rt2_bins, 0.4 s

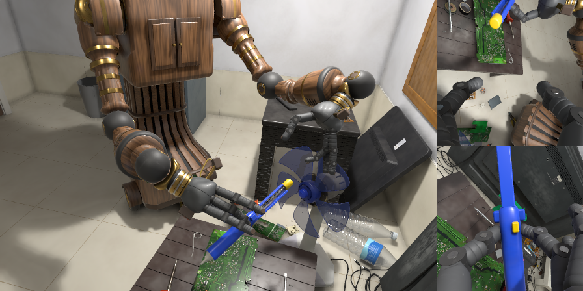R 749 -118 213, 65 60 -46, 66 -14 74, 18, tips 0 -18 144, 23 78 145, 0 18 146, -23 77 145. L 663 122 294, -4 -77 -63, -69 -43 58, 69, tips 0 44 145, 23 -102 129, 0 -43 147, -23 -102 129. Camera 1121 -414 685, -73 45 -51, 51 86 3

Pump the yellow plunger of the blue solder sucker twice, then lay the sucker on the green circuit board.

0 126 120 119 142 158 81 248 128 128 128 128 128 128 128 128 128 128 128 128 128 129 128 128 128 128 114 128 128 128 128 128 128 128 128 128 128 128 128
